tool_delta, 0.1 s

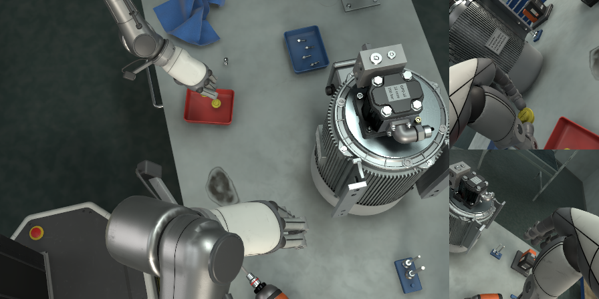R 3 816 157, 0 100 0, 98 0 22, 104, tips 9 -10 133, 25 112 135, 7 113 135, -11 113 131. L -98 1340 616, 33 94 5, -79 24 57, 11, tips 17 -32 122, 18 -69 124, 7 -48 73, -11 -45 65. Camera 1492, -4 94 33, 100 4 0

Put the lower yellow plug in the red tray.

R500500500500500500500 L508518538486513500496t500496499i500503499m500500500r500500499
